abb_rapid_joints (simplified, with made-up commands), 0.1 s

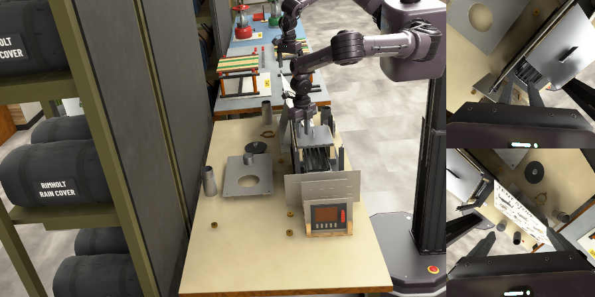R joints 131 49 -133 101 -75 23 87, 491 -300 390, 0 0 -100, 74 -67 0, 110. L joints 103 29 -120 100 -65 7 107, 474 129 252, 0 0 -100, -79 -61 -1, 30. Torso joints 842. Base. Camera 568 1658 1061, 14 -87 -48, -99 -8 -14
T_ROB_R: MoveAbsJ [130.8,48.7,-132.8,100.9,-75.3,23.1,87.2], v10, fine, tool0;
T_ROB_R: g_MoveTo 110.0;
T_ROB_L: MoveAbsJ [103.3,29.1,-120.2,100.2,-64.8,6.9,107.4], v10, fine, tool0;
T_ROB_L: g_MoveTo 29.8;
Set_torso [841.9];
Set_base [0.0,0.0,0.0];

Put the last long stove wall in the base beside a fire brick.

T_ROB_R: MoveAbsJ [130.8,48.8,-132.9,100.9,-75.2,23.0,87.0], v10, fine, tool0;
T_ROB_L: MoveAbsJ [102.2,40.3,-118.7,107.1,-67.6,3.0,125.8], v500, fine, tool0;
Set_base [0.1,0.1,0.0];
